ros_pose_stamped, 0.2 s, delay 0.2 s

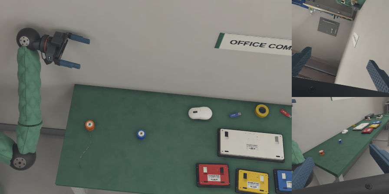R 618 -80 1011, 66 75 -7, 75 -66 2, 110. L 742 536 1189, 100 0 -7, -1 100 -7, 110. Camera 1096 -174 2383, -6 44 -89, 97 23 5
right_pose: {position: {x: 0.6181, y: -0.0801, z: 1.0106}, orientation: {x: -0.665, y: -0.306, z: -0.624, w: 0.274}}
right_gripper: {position: 0.1100}
left_pose: {position: {x: 0.7422, y: 0.5357, z: 1.1890}, orientation: {x: -0.025, y: 0.731, z: -0.022, w: 0.681}}
left_gripper: {position: 0.1100}

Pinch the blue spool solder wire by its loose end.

right_pose: {position: {x: 0.6190, y: -0.0802, z: 1.0519}, orientation: {x: -0.665, y: -0.306, z: -0.625, w: 0.273}}
left_pose: {position: {x: 0.7425, y: 0.5352, z: 1.2302}, orientation: {x: -0.025, y: 0.731, z: -0.023, w: 0.681}}
